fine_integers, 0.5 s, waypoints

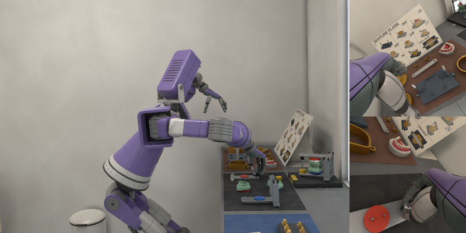R 509 -18 30, 0 0 -100, 73 68 -1, 8, tips 15 36 123, 21 60 125, 4 58 125, -12 54 122. L 319 419 292, 0 0 -100, -100 0 0, 96, tips 15 12 123, 21 -106 124, 4 -106 125, -13 -107 122. Base. Camera 344 -1876 558, -11 99 -12, 99 11 -6
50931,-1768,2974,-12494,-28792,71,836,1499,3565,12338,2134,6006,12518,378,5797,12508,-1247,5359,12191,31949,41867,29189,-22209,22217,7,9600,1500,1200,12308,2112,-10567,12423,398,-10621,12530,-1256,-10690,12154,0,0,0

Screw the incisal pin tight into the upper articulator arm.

51088,-1483,2993,-25126,-18891,38,0,1771,4952,11843,2053,5118,12221,467,5322,12319,-1246,5365,12190,31952,41904,29182,-22205,22215,-1,9600,1500,1200,12308,2112,-10567,12423,398,-10621,12530,-1256,-10690,12154,-1,-1,1
